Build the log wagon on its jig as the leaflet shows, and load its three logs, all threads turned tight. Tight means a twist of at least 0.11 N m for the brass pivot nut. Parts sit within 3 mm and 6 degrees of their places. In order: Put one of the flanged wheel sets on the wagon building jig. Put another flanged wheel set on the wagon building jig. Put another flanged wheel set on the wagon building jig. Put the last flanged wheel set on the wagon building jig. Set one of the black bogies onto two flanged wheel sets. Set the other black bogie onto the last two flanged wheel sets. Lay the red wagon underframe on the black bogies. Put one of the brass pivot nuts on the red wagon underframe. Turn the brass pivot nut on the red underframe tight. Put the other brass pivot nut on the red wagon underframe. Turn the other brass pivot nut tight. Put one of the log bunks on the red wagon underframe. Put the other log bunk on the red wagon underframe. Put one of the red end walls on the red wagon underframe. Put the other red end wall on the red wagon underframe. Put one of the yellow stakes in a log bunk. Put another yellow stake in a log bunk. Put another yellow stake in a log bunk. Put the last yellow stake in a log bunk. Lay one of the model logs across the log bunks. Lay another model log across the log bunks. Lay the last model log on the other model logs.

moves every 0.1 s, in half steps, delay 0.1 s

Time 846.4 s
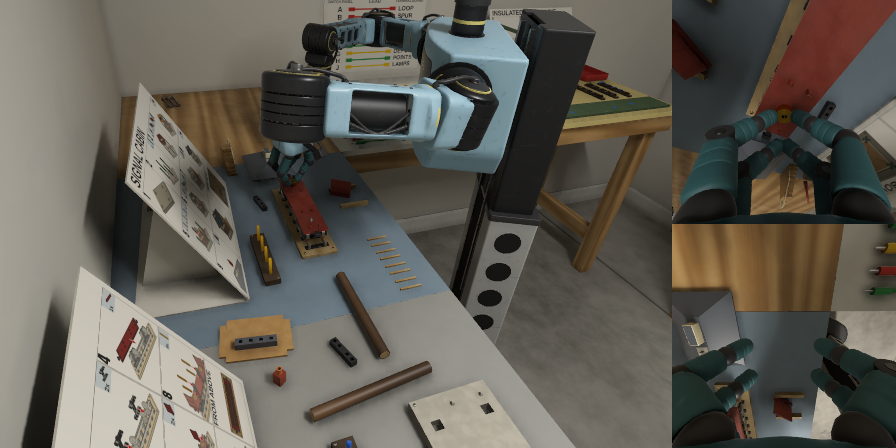C535 R494622535500600500595500532057t519463619i519536619m481536619r481464619e536573599 L478630483485597518424500435012t519514630i519486630m481493630r481504630e487557400

L519500503503640500500
L520500499503642500500e502512491
L520500496503642500500
L519500493501642498500
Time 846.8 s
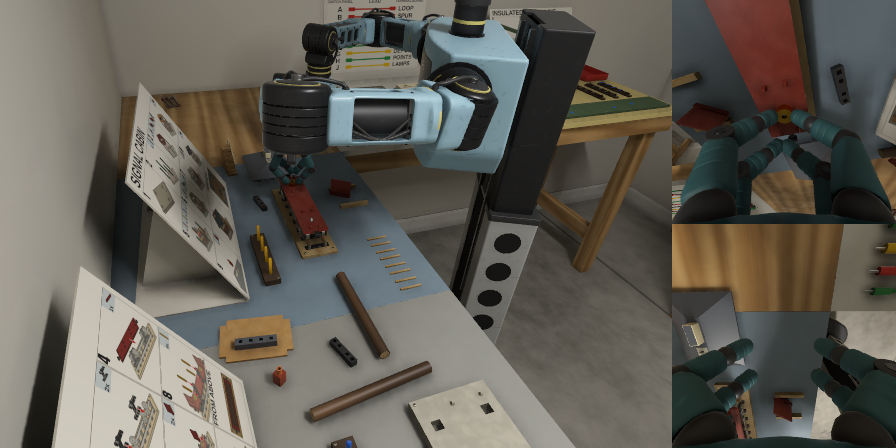C535 R494622535500600500595500532057t519463619i519536619m481536619r481464619e536573599 L481630484501597523400500506012t519514630i519486630m481493630r481504630e488559397

L518500492501642498500
L516500487501642498500
L513500485501642498500
L512500484500642500500
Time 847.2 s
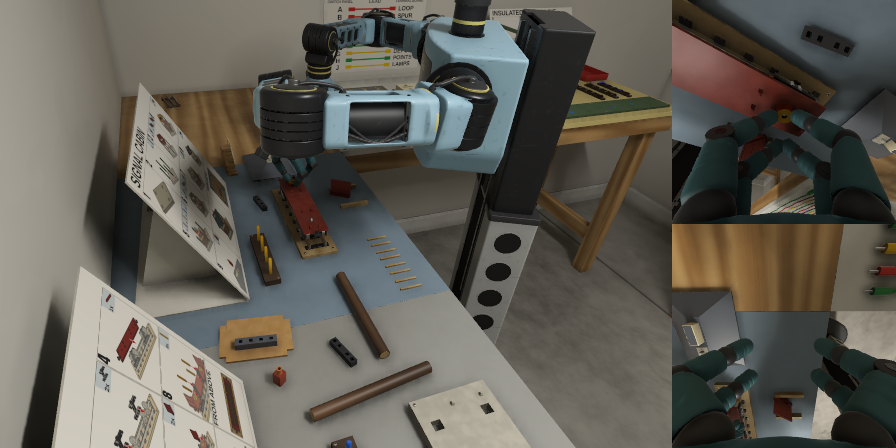C535 R494622535500600500595500532057t519463619i519536619m481536619r481464619e536573599 L484630482518597515434500575012t519514630i519486630m481493630r481504630e487562399

L509500481500642500500
L504500480500642500500e489498543
L501500480501638498500
L500500484501618498500
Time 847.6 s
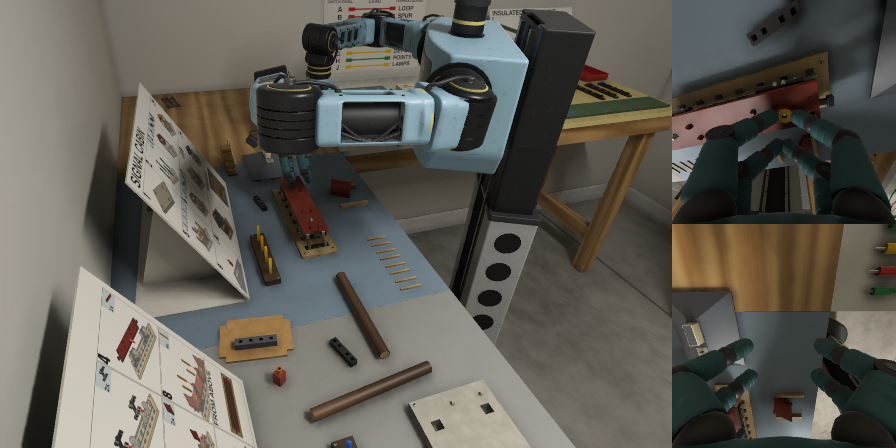C535 R494622535500600500595500532057t519463619i519536619m481536619r481464619e536573599 L485630479523597496516500599012t519514630i519486630m481493630r481504630e485563406

L498500487500594500500
L498500490500576500500
L498500490500568500500
L497500492500566500500
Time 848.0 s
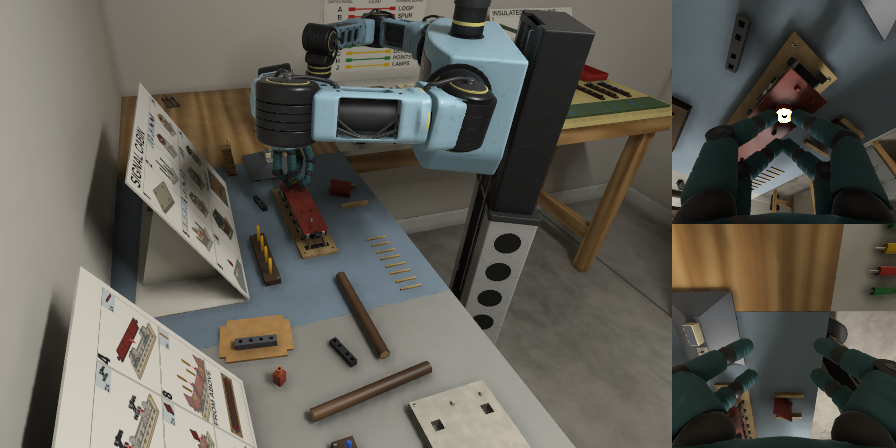C535 R494622535500600500595500532057t519463619i519536619m481536619r481464619e536574599 L484630477519597487557500582012t519514630i519486630m481493630r481504630e484563409

L497500492500566500500
L495502493500566500500
L495502493498564499500
L494502495498564499500
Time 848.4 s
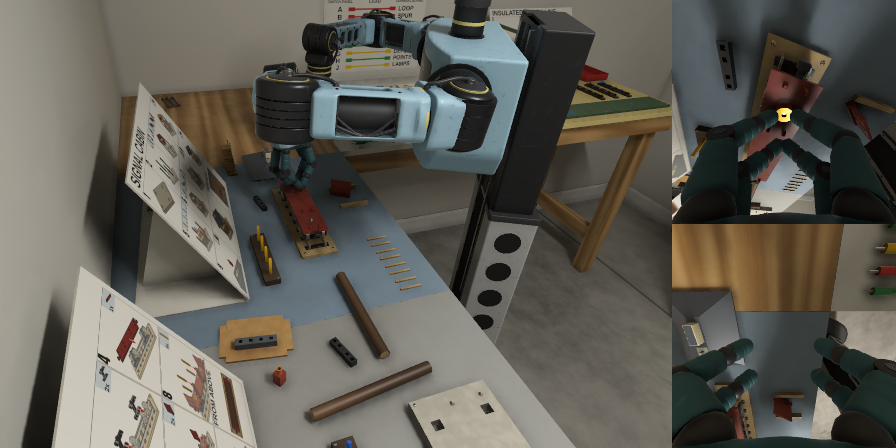C535 R494622535500600500595500532057t519463619i519536619m481536619r481464619e536574599 L483630476513597481583500556011t519513629i519487629m481493630r481504630e484562411

L494502495500564500500t499494498i500511496m500513493r500486493
L494506495500564500500t499500501i500502500m500509496r500491496
L494506495500564500500t500500501i500504499m500510495r500490495e499492510
L494506498498564499500t500499500i500505499m500512495r500488494
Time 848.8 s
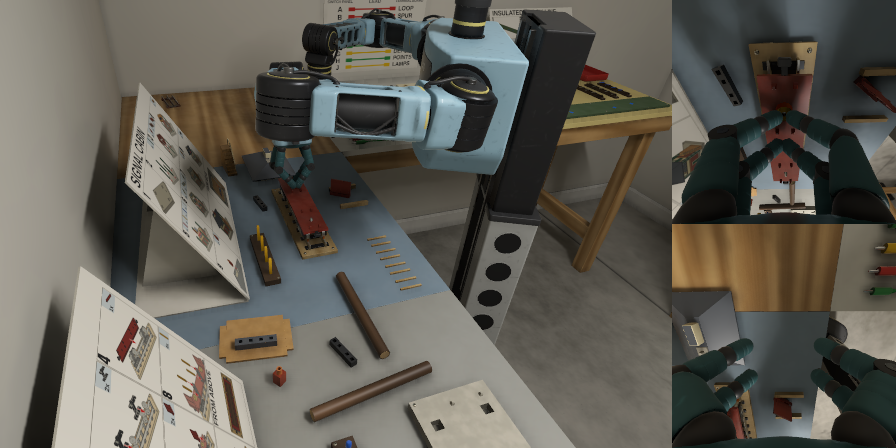C535 R494622535500600500595500532057t519463619i519536619m481536619r481464619e536574599 L482629475506597477597500524003t519509628i519491628m481493630r481504631e484562413

L494506498498564499500i500506498m500513494r500487493
L494508498498566499500t499498499i500508497m500514493r500485492
L494508498500566500500t499497499i500509497m500515492r500484492
L494508500500566500500t499496499i500510496m500516491r500483491
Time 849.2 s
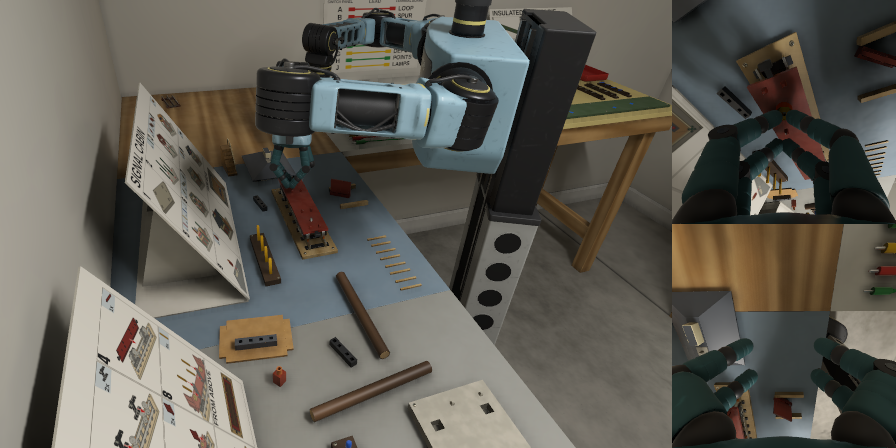C535 R494622535500600500595500532057t519463619i519536619m481536619r481464619e536573599 L480629475497597477599500488003t519510628i519491628m481493630r481504630e484560413

L494508500499564502500t500495498i500511495m500518490r500482490
L494508500497564500500t500494498i500512495m500519490r500481489
L496508502497564500500i500513494m500520489r500480488
L496508502498566499500
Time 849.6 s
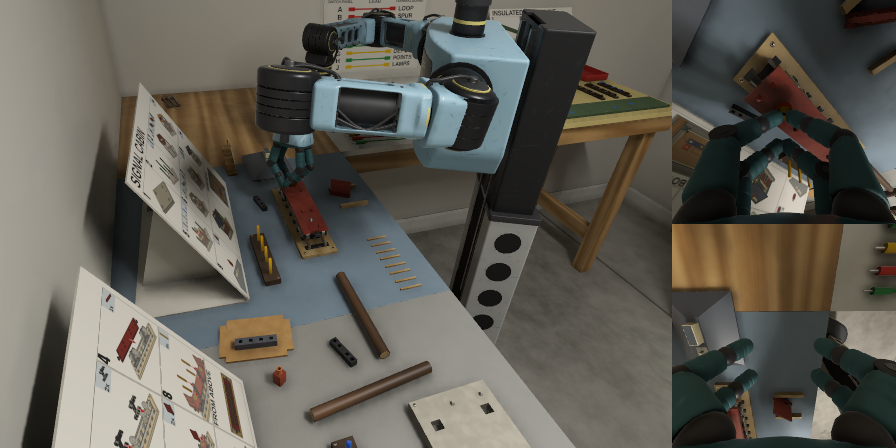C535 R495622535500600500595500532057t519463619i519536619m481536619r481464619e536573599 L478629476488597479587500450002t519509628i519491628m481493630r481504630e484559412

L496508502500566500500
L497508503500566500500
L497508503500562500500
L497508503498554499500
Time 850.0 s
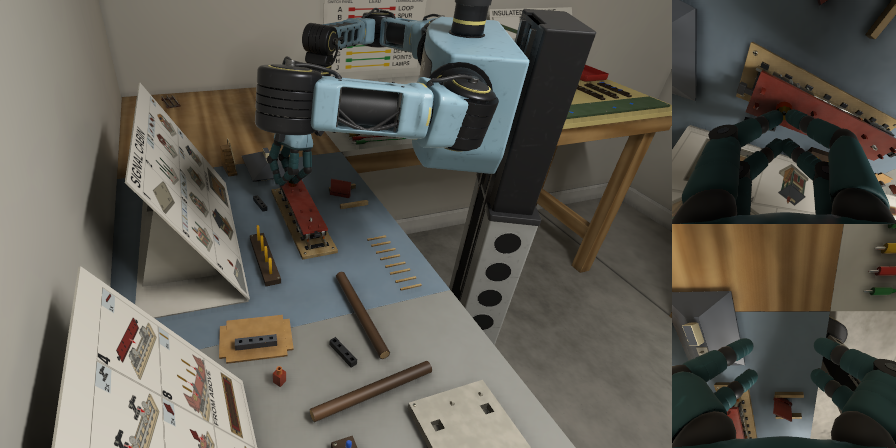C535 R494622535500600500595500532057t519463619i519536619m481536619r481464619e536573599 L477629477482597485567500426002t520509628i519491628m481493630r481504630e484559411

L499508502498542499500
L500508500499526502500
hold
hold
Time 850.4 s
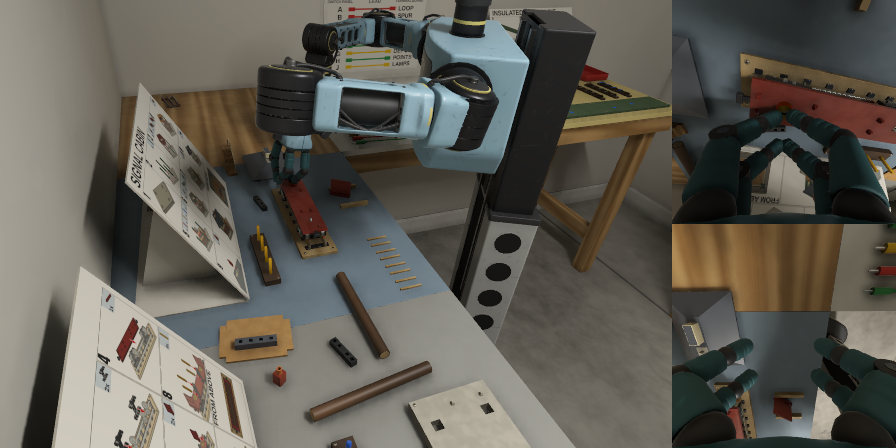C535 R494622535500600500595500532057t519463619i519536619m481536619r481464619e536573599 L477629477479597488549500413002t520509628i519491628m481493630r481504630e485558409

L504510498500502500500
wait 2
L503506497t499495498i500512495m500517490r500483490
L503502497t499501501i500503499m500505496r500496496
L503500497t499508503i500493502m500492500r500511500
L504498498t499511503i500489503m500487501r500516501
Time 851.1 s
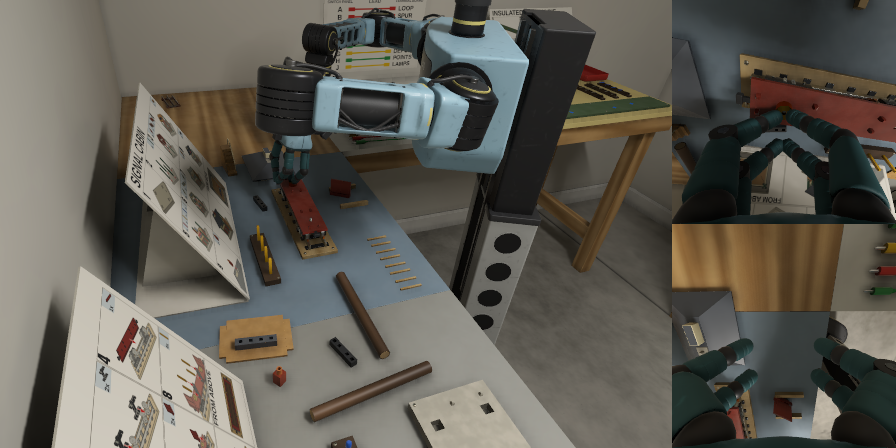C535 R494622535500600500595500532057t519463619i519536619m481536619r481464619e536573599 L477629478479597489548500412003t520509628i519491628m481493630r481504630e485558409

L504492498t499512503i500487503
L501484498500498500500i500487503
L500478500504490495500t500502500i500495501
L498476499508480488500i500499500
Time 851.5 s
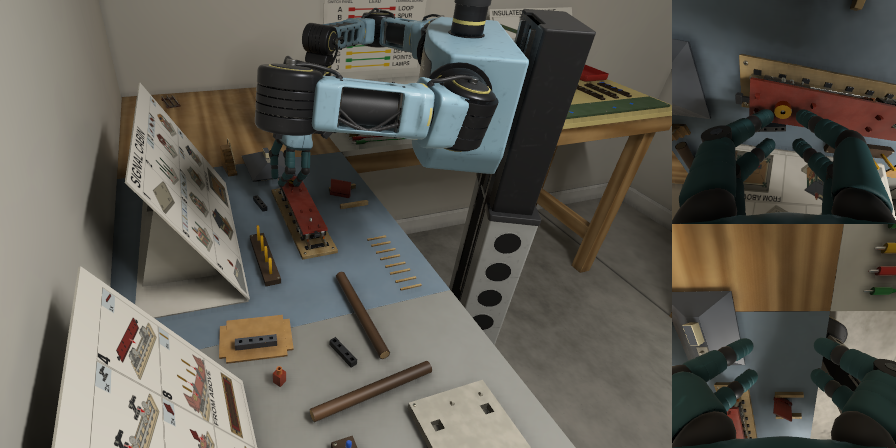C535 R494622535500600500595500532057t519463619i519536619m481536619r481464619e536573599 L477628477479597489548500412025t518521631i519480631m481482631r481519631e485558409

L500476497515468479500t500499500i500502500
L500476497518460473500
L500478497521462473500
L500480497518468479500
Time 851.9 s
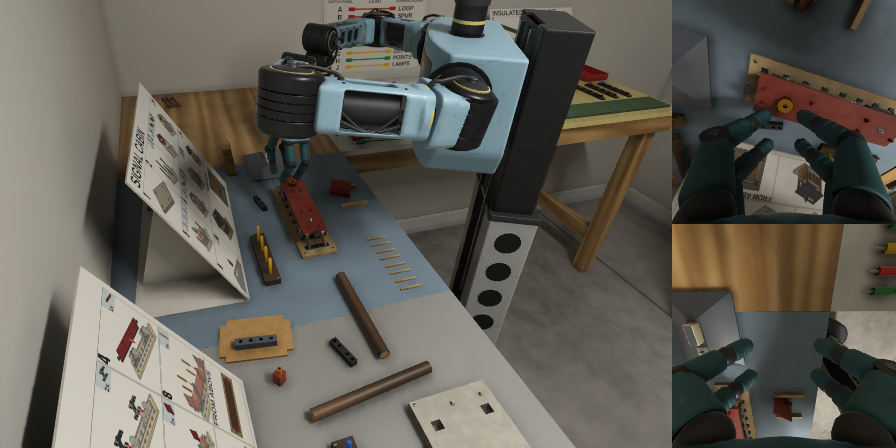C535 R494622535500600500595500532057t519463619i519536619m481536619r481464619e536573599 L477624477490599492560500420025t519520631i519479631m481480631r481520631e485558406

L500486497512480486500
hold
L501498498503496497500
hold
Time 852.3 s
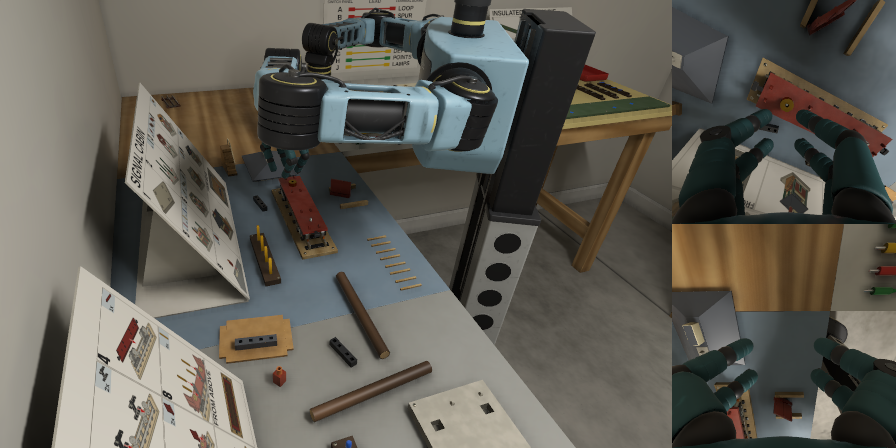C535 R494622535500600500595500532057t519463619i519536619m481536619r481464619e536573599 L477621477500600499571500429024t518520631i519480631m481480631r481520631e486559402

hold
hold
B496500500
B483498500
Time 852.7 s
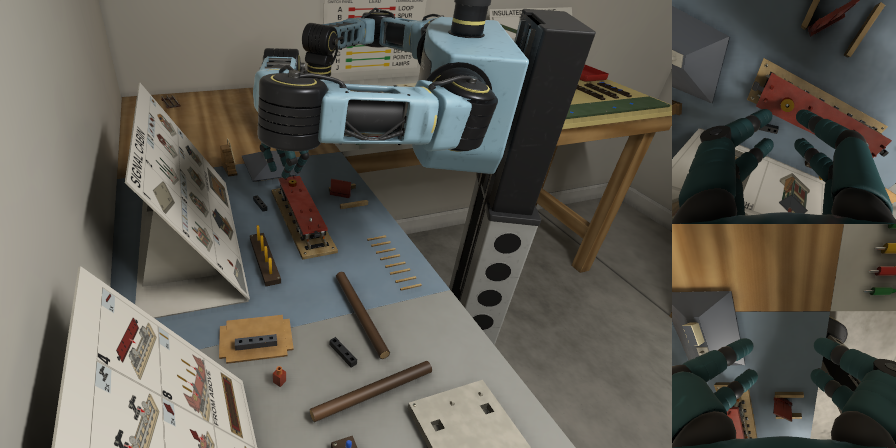C535 R494622535500600500595500532057t519463619i519536619m481536619r481464619e536573599 L477621477501600500571500430024t518520631i519480631m481480631r481520631e486560402

B467496499
B456495499
B452495498
B458496499
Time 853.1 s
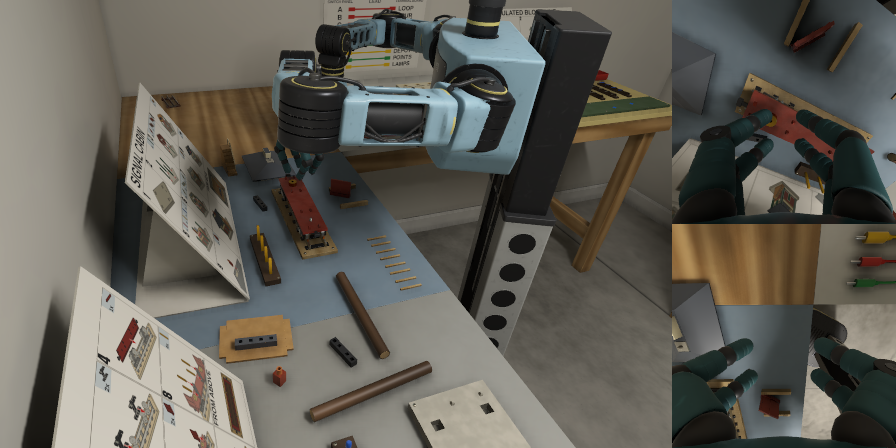C535 R506622535500600500595500532057t519463619i519536619m481536619r481464619e548573598 L488622477501600500571500429024t518520631i519480631m481480631r481520631e498559401

B472497499
hold
hold
hold
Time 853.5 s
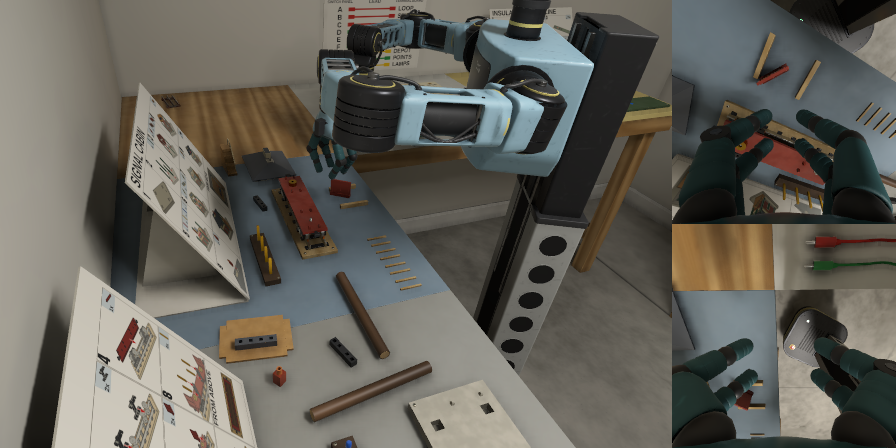C535 R520622535499600500595501532057t519463619i519536619m481536619r481464619e561573598 L502621477500600500571500429024t518520631i519480631m481480631r481520631e510560401

hold
hold
hold
hold
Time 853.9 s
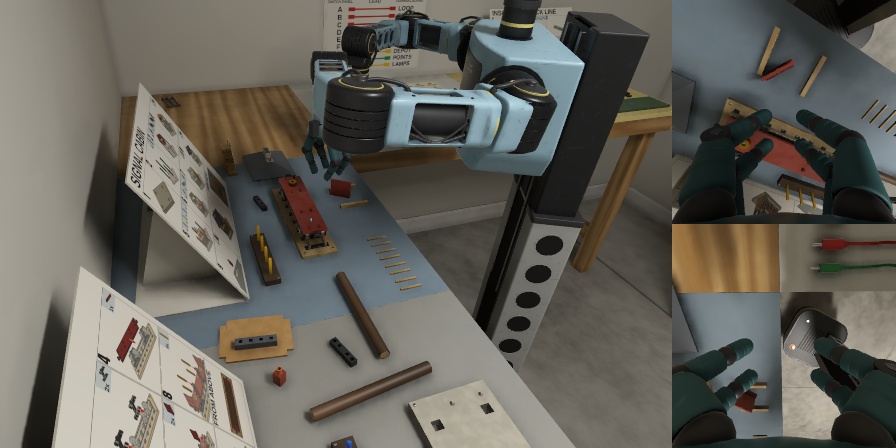C535 R518622535500600500595500532057t519463619i519536619m481536619r481464619e561573598 L500622477501600500571500429024t518520631i519480631m481480631r481520631e510559401

hold
hold
hold
hold
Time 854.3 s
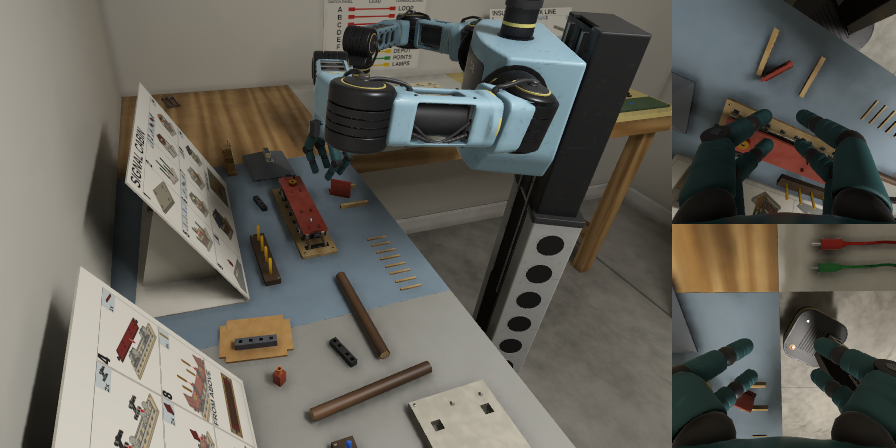C535 R518622535500600500595500532057t519463619i519536619m481536619r481464619e561573598 L500622477501600500571500429024t518520631i519480631m481480631r481520631e510560401

L503492479500498500500t500501500i500499500m500499500r500501500
L501488456500494500500
L500484421500480500500
L499484388499462502500
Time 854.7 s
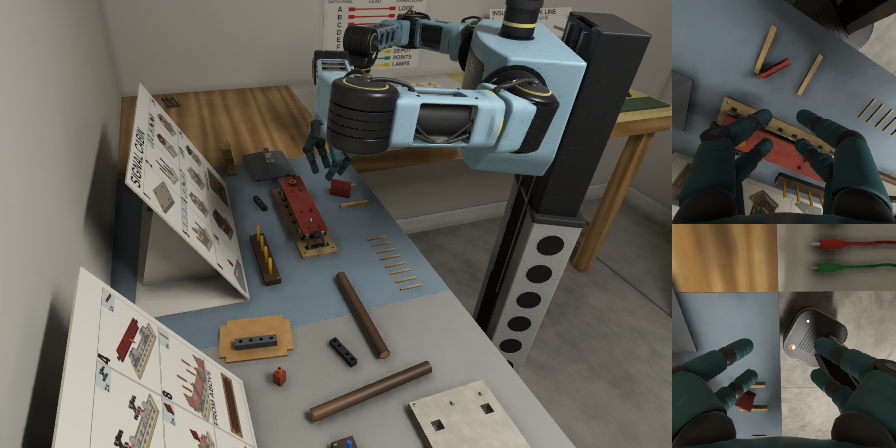C535 R518622535500600500595500532057t519463619i519536619m481536619r481464619e561573598 L501621475500600500571500430025t518521631i519479631m481480631r481521631e511559399

L498486361499434502500
L499488348496406502500
L499492351494384500500
L500494360493372499500e584502409
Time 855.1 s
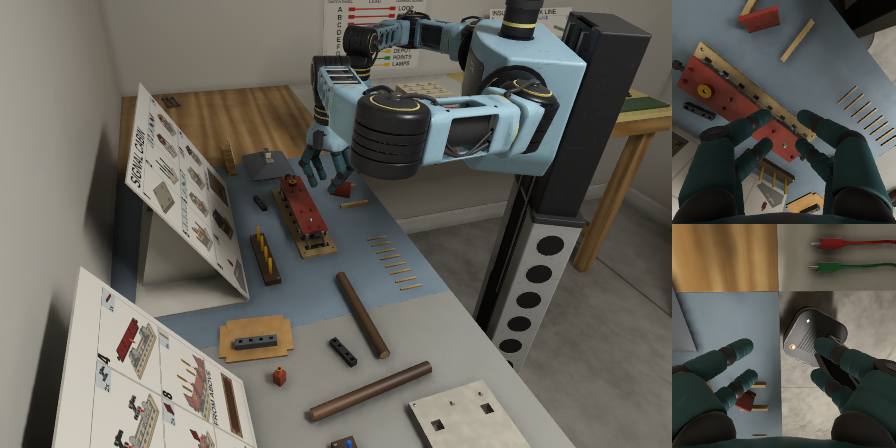C535 R518622534500600500595500532057t519463619i519536619m481536619r481464619e561573598 L500618455499600500589501454026t518521631i519479631m481479631r481521631e520560381

L499496370493366499500
L498496377491364498500
L498496380493362496500
L498496380493362496500
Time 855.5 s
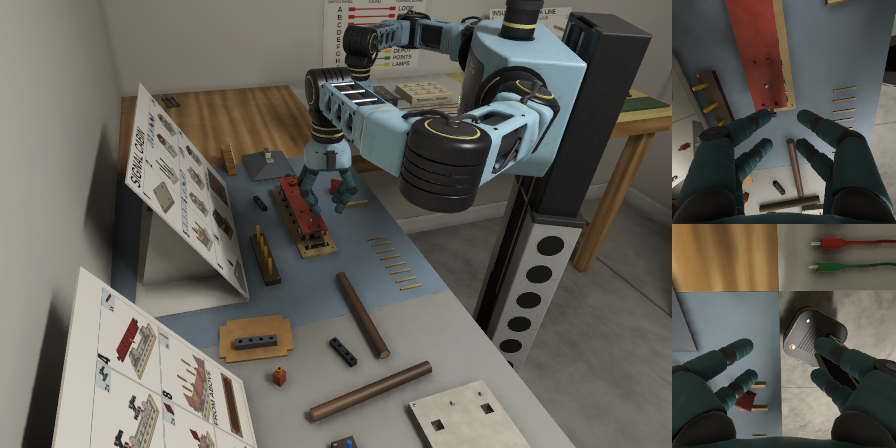C535 R518622534500600500595500532057t519463619i519536619m481536619r481464619e561573598 L499618433501600498597500524026t518521631i519479631m481479631r481521631e534561366

L498498380494362495500
L500500378494362495500
L500500378495362493500
L500500378495362493500
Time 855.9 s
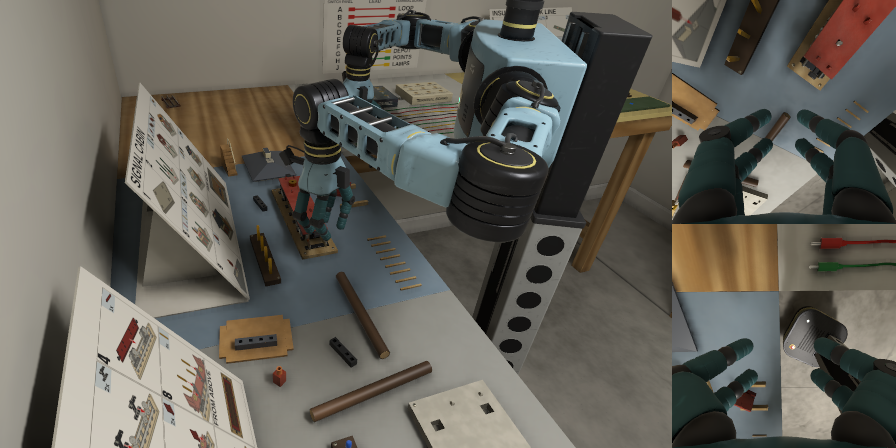C535 R518622534500600500595500532057t519463619i519536619m481536619r481464619e561573598 L499618414506600498554499584026t518521631i519479631m481479631r481521631e547564358

L498502380498364493500
L498502380498364493500
L498502380500364494500
L500502378500362494500
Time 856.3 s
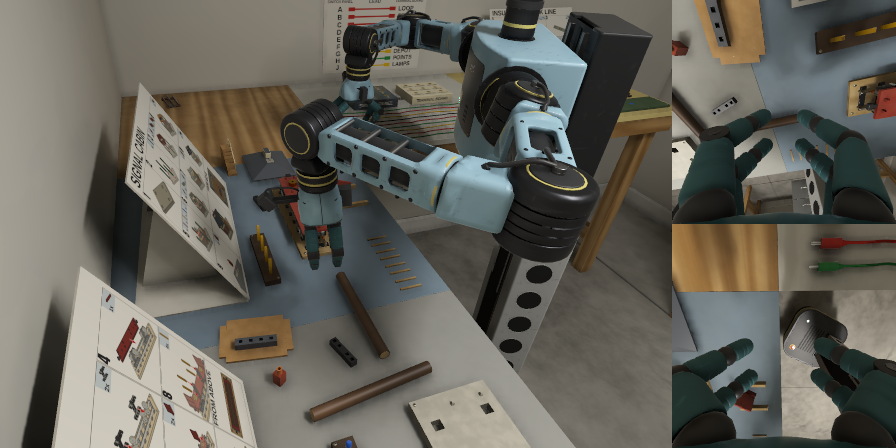C535 R518622534500600500595500532057t519463619i519536619m481536619r481464619e561573598 L498618395510599504481498598026t518521631i519479631m481479631r481521631e559567354

L500504378501362496500e555514495
L500506378502362494500e551514496
L500506378504364495500e545514497
L501506379503364497500e538512499
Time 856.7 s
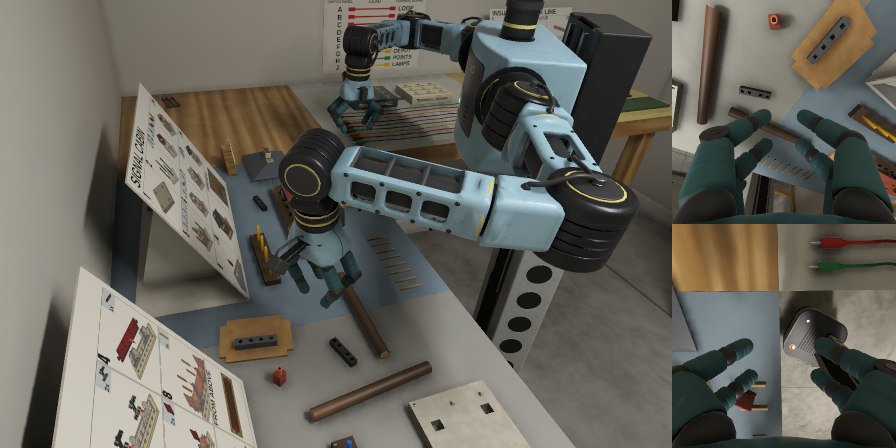C535 R518622534500600500595500532057t519463619i519536619m481536619r481464619e561574598 L498619375507599512418499558026t518521631i519479631m481479631r481521631e569569353

L501508379504364498500e540512500
L501510382503364500500e530508499
L500512381504364501500e528508501
L501512382504362501500e523508501
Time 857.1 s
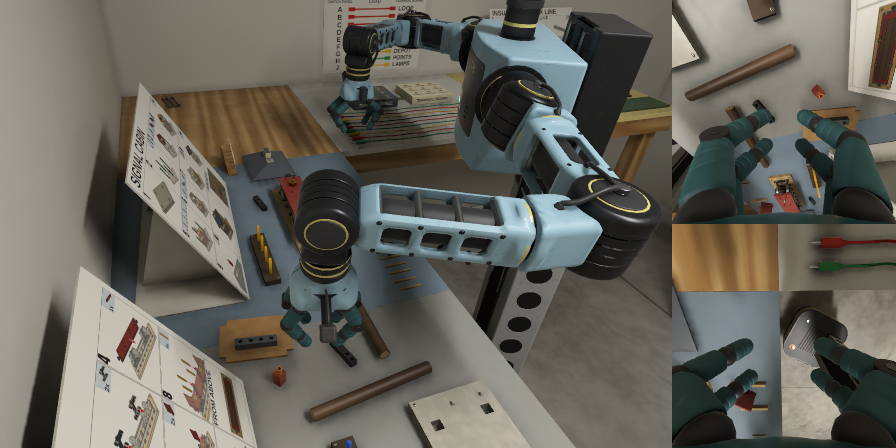C535 R518622534500600500595500532057t519463619i519536619m481536619r481464619e561573598 L497620356497599517401500486026t518521631i519479631m481479631r481521631e575571352

L500512381503362503500e516504500
L501514382502362504500e513504500
L501520382500364503500e503502500
L500522384499364504500e496498499
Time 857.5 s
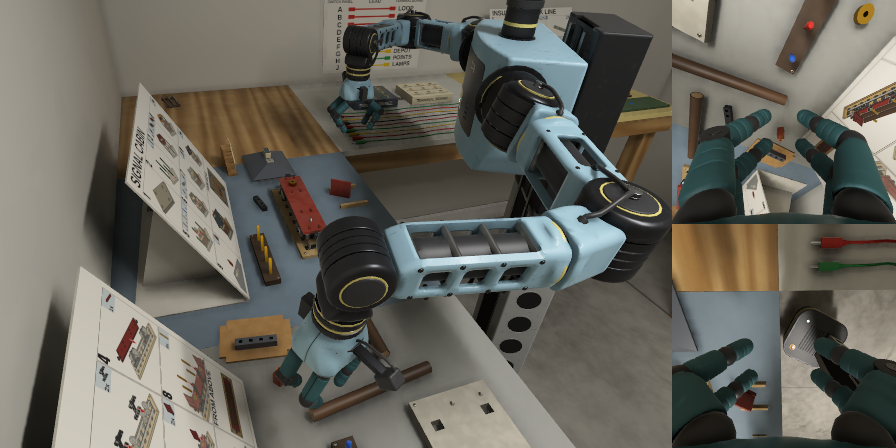C535 R518622534500600500595500532057t519463619i519536619m481536619r481464619e561573598 L497622337485598513438501422026t518521631i519479631m481479631r481521631e578571353

L499528382499364504500e489498501
L498534380498366506500
L499546382498386506500
L499556391496412505500
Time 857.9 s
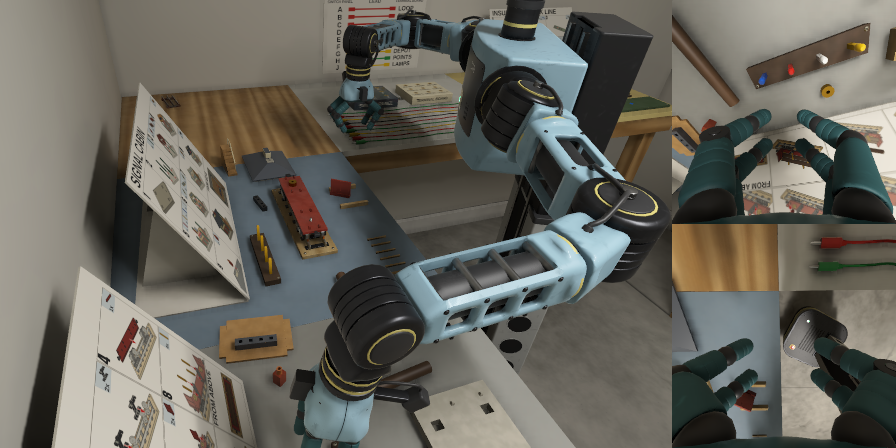C535 R518622534500600500595500532057t519463619i519536619m481536619r481464619e561573598 L496627317478598499508501400026t518521631i519479631m481479631r481521631e577571352

L500556418496444502500
L500548448496468502500
L501530474496486502500
hold
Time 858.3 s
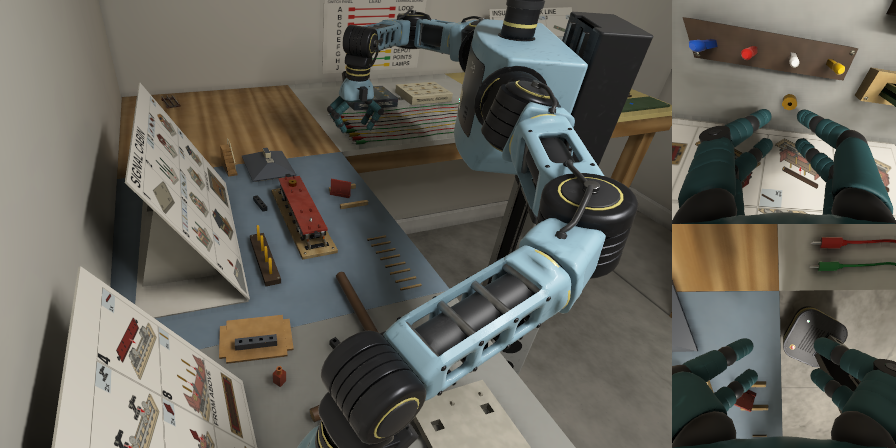C535 R518622534500600500595500532057t519463619i519536619m481536619r481464619e561573598 L496636303479597491546501411026t518521631i519479631m481479631r481521631e569570353

L503504497
hold
hold
hold
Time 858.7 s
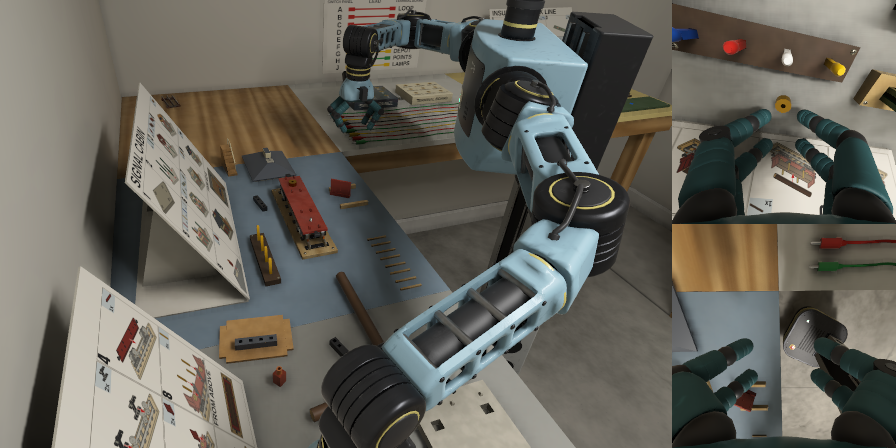C535 R519622534500600500595500532057t519463619i519536619m481536619r481464619e561573598 L496638301479597489548500412026t518521631i519479631m481479631r481521631e568570353

hold
hold
L502496507
hold
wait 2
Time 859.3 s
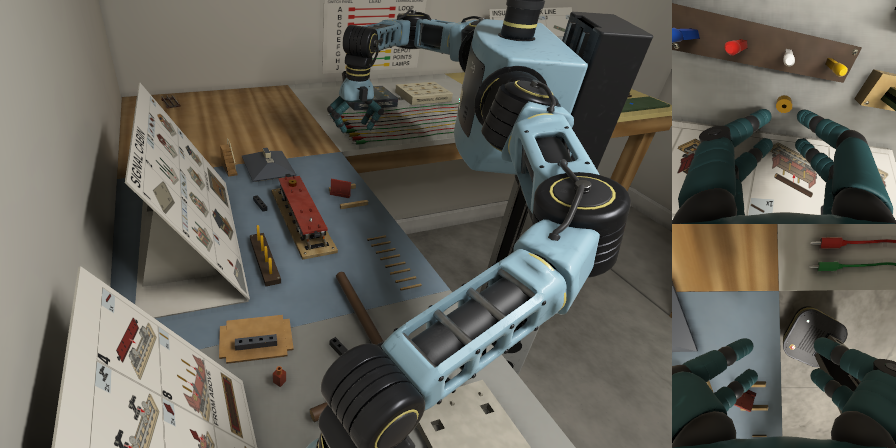C535 R518622534500600500595500532057t519463619i519536619m481536619r481464619e561573598 L496638301479597489548500412026t518521631i519479631m481479631r481521631e568570353

hold
L503500503500502500500
L503504503
L504506501500504500500
L504508501
L503510503500504500500
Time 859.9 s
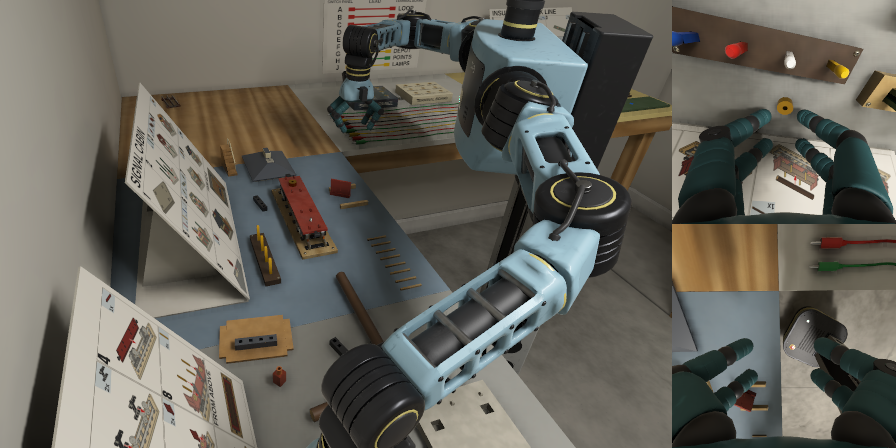C535 R518622534500600500595500532057t519463619i519536619m481536619r481464619e561573598 L496639302479597489547500412026t518521631i519479631m481479631r481521631e568570353

L503510503
L503510503
L502508501
L502506501
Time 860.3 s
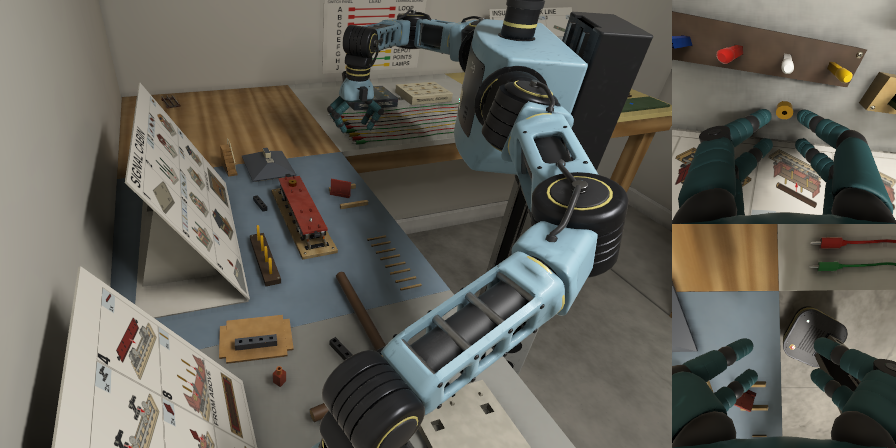C535 R518622534500600500595500532057t519463619i519536619m481536619r481464619e561573598 L496641302479597489546500411026t518521631i519479631m481479631r481521631e568570353

L502504501
hold
L502498501
hold
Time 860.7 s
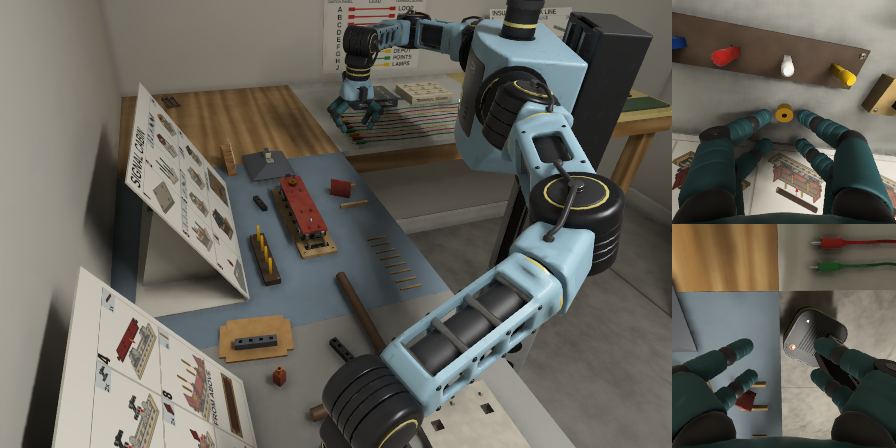C535 R518622534500600500595500532057t519463619i519536619m481536619r481464619e561573598 L496642302479597490545500411026t518521631i519479631m481479631r481521631e567570353

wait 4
Lt500495500i500505500m500505500r500495500
L503498503
Lt500495500i500505500m500505500r500494500
Lt500495500i500505500m500505500r500494500
